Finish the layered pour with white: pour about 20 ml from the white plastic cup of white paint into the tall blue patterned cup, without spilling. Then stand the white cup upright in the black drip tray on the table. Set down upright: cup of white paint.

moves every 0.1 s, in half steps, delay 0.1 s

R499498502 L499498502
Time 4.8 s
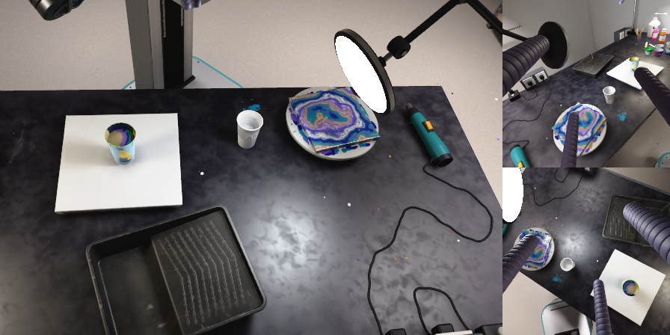C555 R495630427548573452474460412116e408662470 L586649525451507413413497549116e594645677

R504512507499498502500
R512532513495494505500
R519554518493490506500
R524568518492486508500
R527582522489484511500
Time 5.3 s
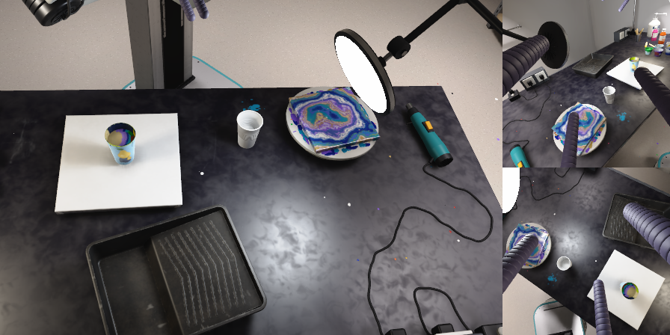C555 R499639429547574452480455413116e406666470 L586649525451507413413497549116e594645676

R532594526487482514500
R535602530489482513500
R537602529489482513500
R535602528487480514500
R535602528487480514500
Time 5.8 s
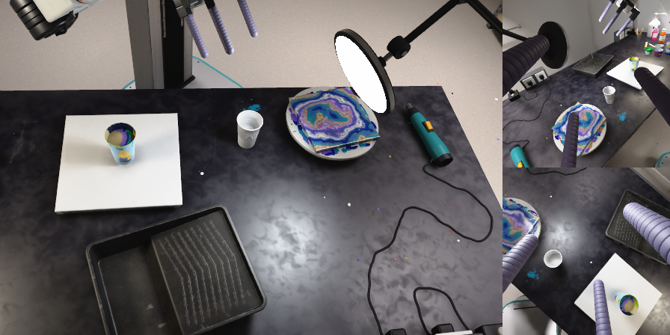C555 R508667436546574451501444417116e401677470 L586649525451507413413497549116e594645677

R535600528489482513500
R535600528487482514500
R535602530487480514500
R535602528487480514500
R535600528487480514500
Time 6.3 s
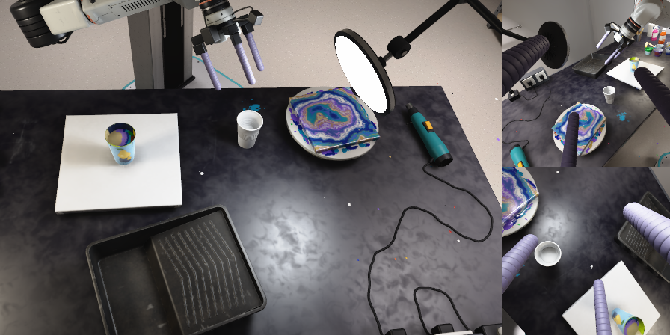C555 R518696443545574450524436427116e398683470 L586649525451507413413497549116e594645677

R535602528489482513500
R532594526489482513500
R530584525489484511500
R524570520492486508500
R519556518494488508500
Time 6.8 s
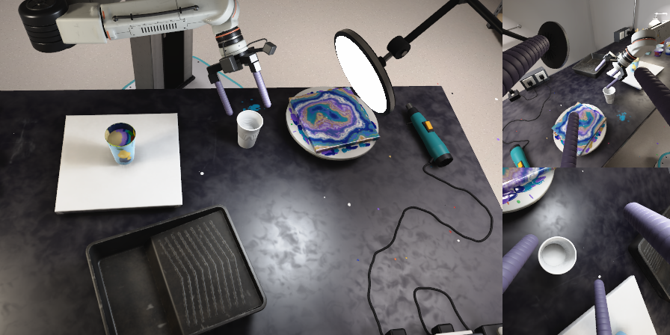C555 R528722449543574449543433440116e403684468 L586649525451507413413497549116e594645677

R511536511495494505500
hold
hold
R499496502
hold
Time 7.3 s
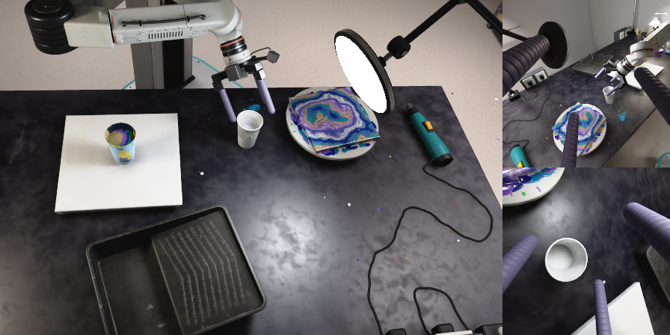C555 R530729451543574449548433443116e406683466 L585649525451507413413497549116e594645677

hold
R499496502
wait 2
R498500501
R499516498
R500538494500500500497
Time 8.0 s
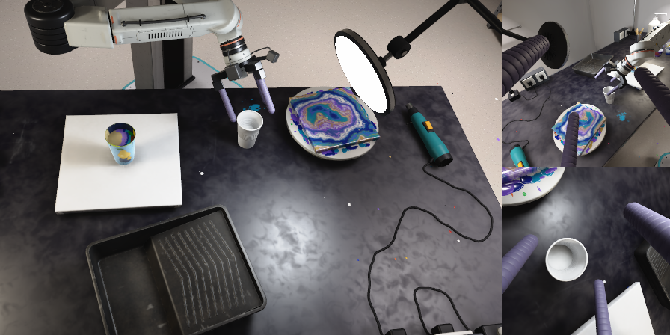C555 R530729451543574449548433443116e406683466 L586649525451507413413497549116e594645677

R500556492
R500566494500498500486
R501562496e507514496
R501550498499500498489e509514495
R502534499
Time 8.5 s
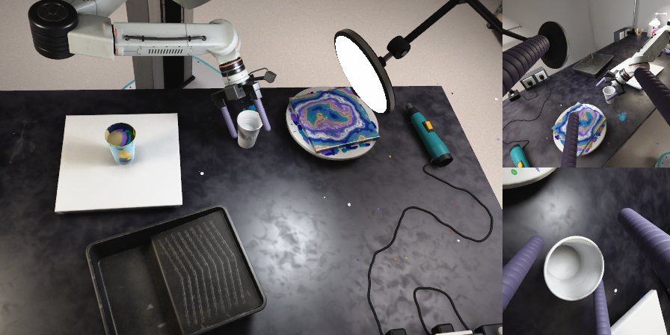C555 R530746449543575449548433443097e406686466 L586649525451507413413497549116e594645677

R502520499
R500508500
hold
hold
R499498502500500500477
hold
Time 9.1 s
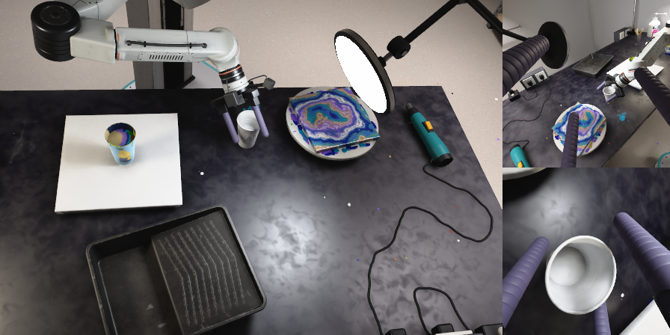C555 R531750448544574449548433443091e407687465 L586649525451507413413497549116e594645677

hold
hold
hold
hold
R498484501
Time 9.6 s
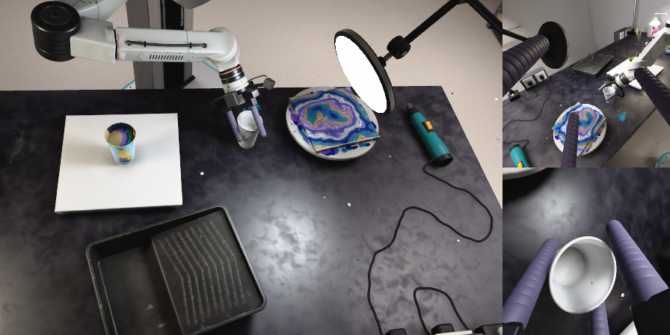C555 R531750448543574449548433443069e407687465 L586649525451507413413497549116e594645677

R494466502
R487446499500502500500
R478436496500504500500
R458438491500504500500
R438448486501506498500
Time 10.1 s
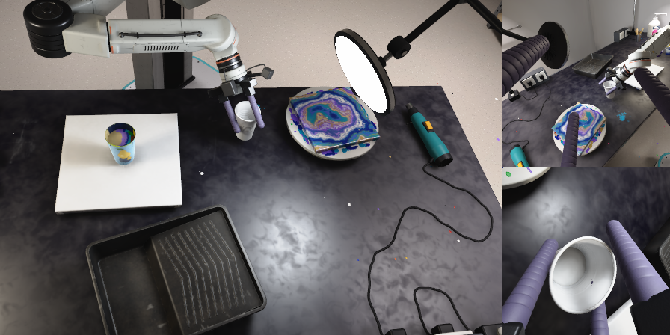C555 R527738447543574448547433442069e403687467 L586649525451507413413497549116e594645677

R424464481507506494500
R419478483512506492500
R419484483518506489500e421546567
R421484484522506483500
R419482485526506482500
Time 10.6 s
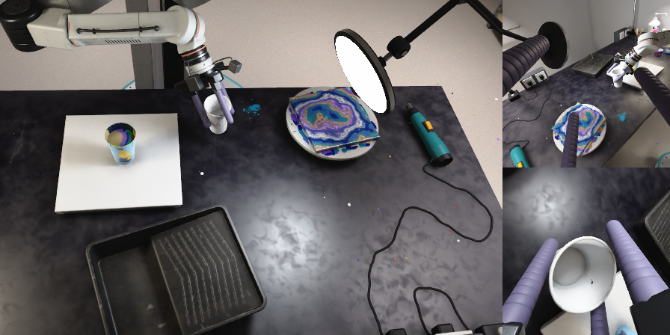C555 R506731443546576455538437433069e383698482 L585649525451507413413497549116e594645677

R417480485526506481500
R415482484528508480500
R414480482528508480500
R414478482527506478500
R414480482527506478500
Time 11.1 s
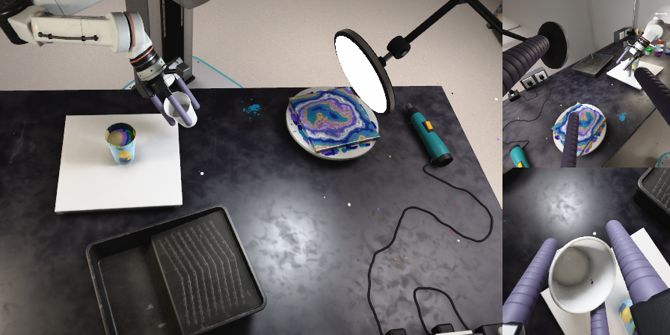C555 R483726438559575471522450416069e369713504 L585649525451507413413497549116e594645676

R414480482527506478500
R416478481525506479500
R427480483522506482500
R442484487517504485500
R465490493510502491500
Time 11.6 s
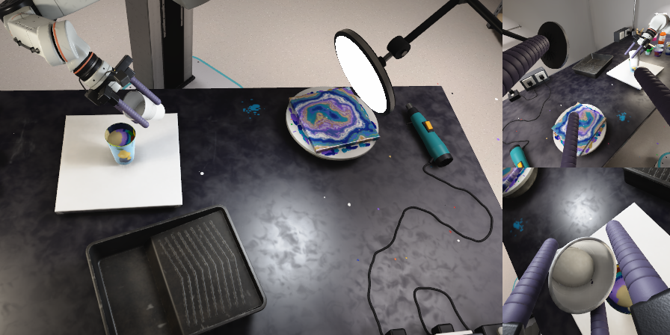C555 R460721433573567484508468406069e365721516 L585649525451507413413497549116e594645676

hold
hold
R501498502501500502500
hold
hold
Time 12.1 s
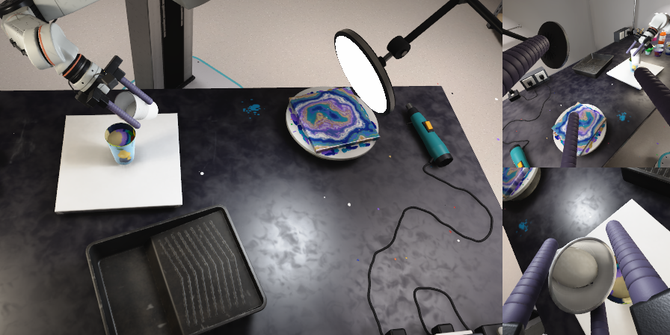C555 R457720432574566486507471405069e365722517 L586649525451507413413497549116e594645676

hold
hold
hold
hold
hold
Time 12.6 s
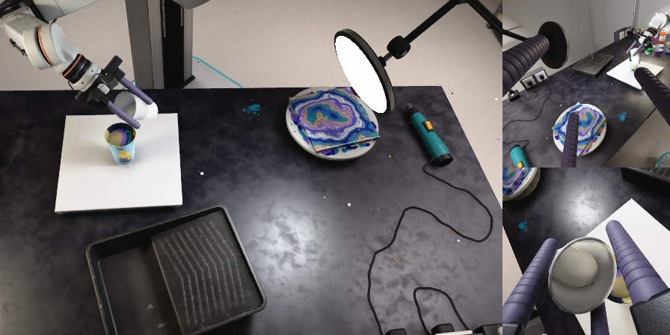C555 R457720432574566486507471405069e365722517 L585649525451507413413497549116e594645676

hold
hold
hold
R501498504505500495500
R501500502510500491500
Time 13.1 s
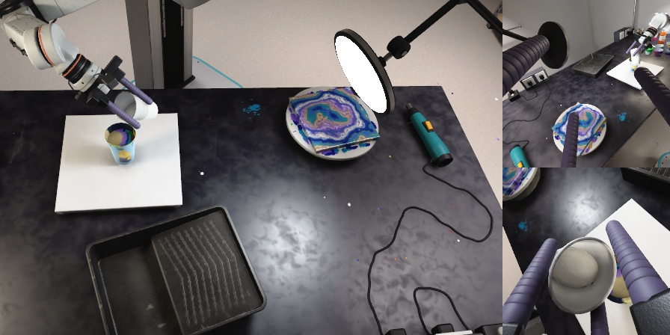C555 R457720432574565486507471404069e365722517 L585649525451507413413497549116e594645676

R499504502513500488500
R501504502517500485500
R501502502516500483500
R499500502515500486500
R499498502515500488500
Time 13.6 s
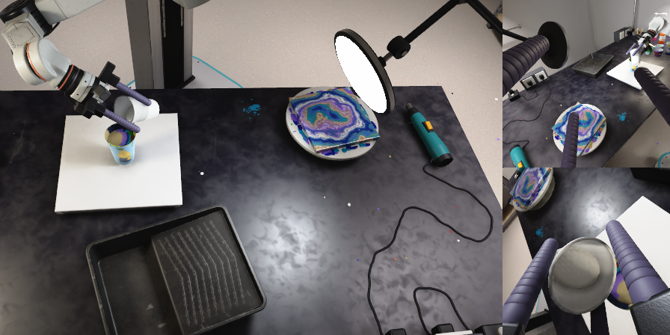C555 R458722432582556495504484401069e367725517 L585649525451507413413497549116e594645676

R499496502513500488500
R501496502511500489500
R499496502509500489500
R499496502508500492500
R499496502507500494500
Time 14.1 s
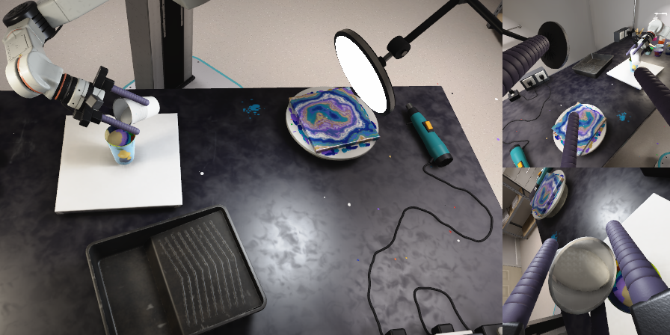C555 R457722432588547501503495400069e368728516 L585649525451507413413497549116e594645676

R499496502507500494500
hold
hold
R501496502502500499500
hold
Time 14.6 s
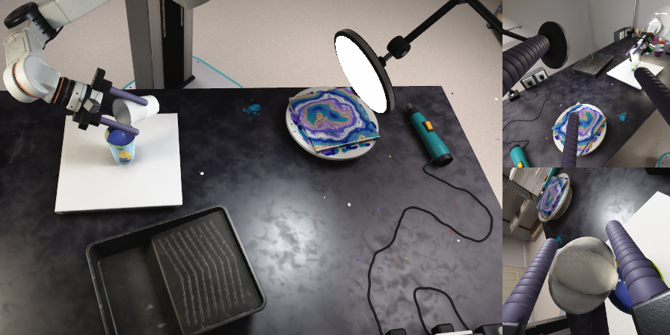C555 R457722432590544502503499400069e369729516 L585649525451507413413497549116e594645676

hold
hold
hold
hold
hold
